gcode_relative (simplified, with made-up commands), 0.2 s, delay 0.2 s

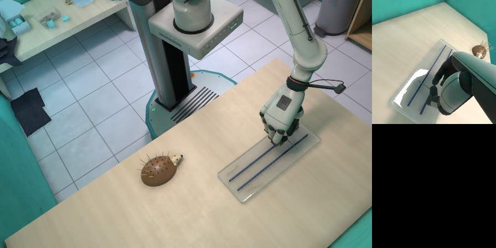R 636 -177 27, 13 9 -99, -8 -99 -10, 0, tips 24 53 154, 26 80 157, 9 61 105, -14 57 93, -30 55 84. Base. Camera 821 -728 954, -44 34 -83, 73 68 -11

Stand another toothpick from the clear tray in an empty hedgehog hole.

G91 G1 X-0.4 Y0.7 Z-7.6 A0.1 B-0.9 C-0.4 S0.2
